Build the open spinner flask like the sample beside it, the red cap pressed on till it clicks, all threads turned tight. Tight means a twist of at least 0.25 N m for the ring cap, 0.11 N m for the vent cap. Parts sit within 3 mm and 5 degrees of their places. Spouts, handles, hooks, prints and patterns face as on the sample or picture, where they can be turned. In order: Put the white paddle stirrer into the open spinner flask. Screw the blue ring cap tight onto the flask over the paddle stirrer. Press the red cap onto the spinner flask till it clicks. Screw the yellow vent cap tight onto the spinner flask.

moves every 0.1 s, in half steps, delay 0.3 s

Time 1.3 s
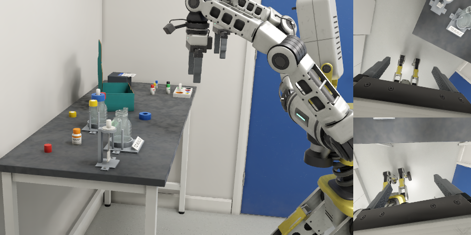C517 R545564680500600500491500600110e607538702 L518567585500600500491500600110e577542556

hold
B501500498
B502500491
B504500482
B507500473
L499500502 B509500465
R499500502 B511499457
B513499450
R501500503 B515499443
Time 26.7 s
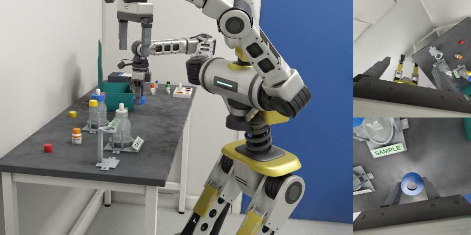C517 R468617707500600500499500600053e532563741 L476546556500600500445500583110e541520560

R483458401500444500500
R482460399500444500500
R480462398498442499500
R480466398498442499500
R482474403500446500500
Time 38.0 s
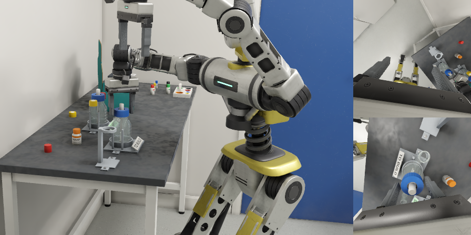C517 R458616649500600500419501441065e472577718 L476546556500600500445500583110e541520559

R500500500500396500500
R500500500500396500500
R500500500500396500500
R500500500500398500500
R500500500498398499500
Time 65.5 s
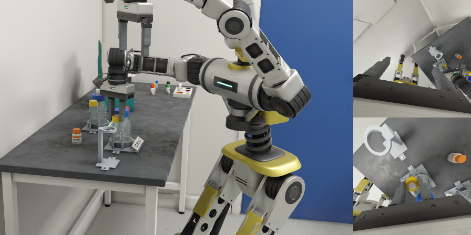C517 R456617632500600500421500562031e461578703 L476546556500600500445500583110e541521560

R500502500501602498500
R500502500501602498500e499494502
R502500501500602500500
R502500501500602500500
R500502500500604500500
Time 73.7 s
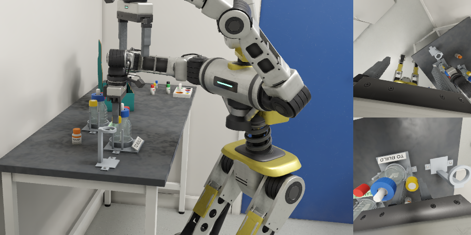C517 R456618632500600500475500403032e461577703 L476546556500600500445500583110e541521560

R499500502500566500500
R499500502500554500500
R500500500500542500500e499494502
R502500501500530500500
R502500501500520500500
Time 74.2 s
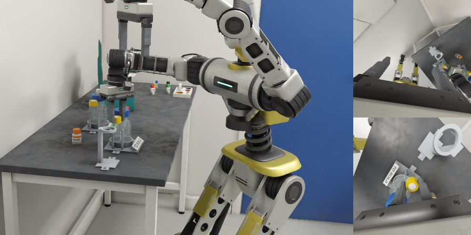C517 R456618632500600500421500439031e461577703 L476546556500600500445500583110e541521560

hold
R500500500500504500500
hold
hold
R500500500500502500513
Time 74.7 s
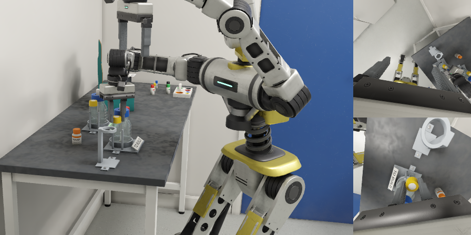C517 R456618632500600500412500452031e461576703 L476546556500600500445500583110e541520560

hold
hold
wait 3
R500484500
R501466503
R504452506500496500500
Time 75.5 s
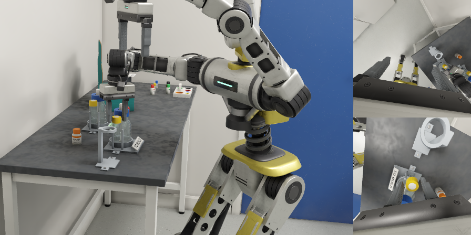C517 R456618632500600500412500453044e461576703 L476546556500600500445500583110e541520560

R507444513500490500537
R512432524500484500500
R516422535500478500500
R518422540501474498500e515466519
R516428539501476498500e520460523
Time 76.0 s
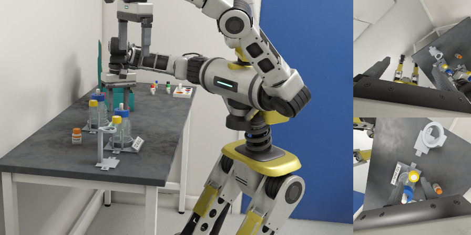C517 R457604635500600500415499447076e462572704 L475546556500600500445500583110e541520560

R513446531500480500500e517472520
R511466523500484500500e512480511
R506484514
R504496506502496501500
R503502504
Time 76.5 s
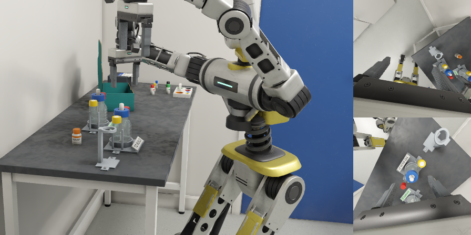C517 R461587645500600500428500431081e466565709 L476546556500600500445500583110e541521560

hold
hold
hold
hold
hold
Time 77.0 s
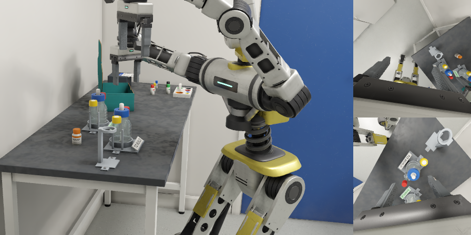C517 R462587646500600500429500429081e466564710 L476546556500600500445500583110e541521560

hold
hold
hold
hold
hold
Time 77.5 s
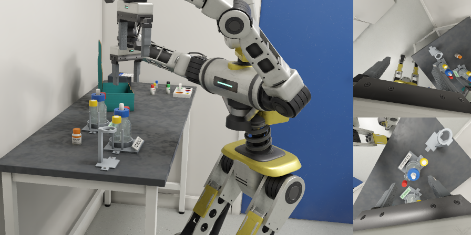C517 R462587646500600500429500429081e466564710 L476546556500600500445500583110e541521560

done
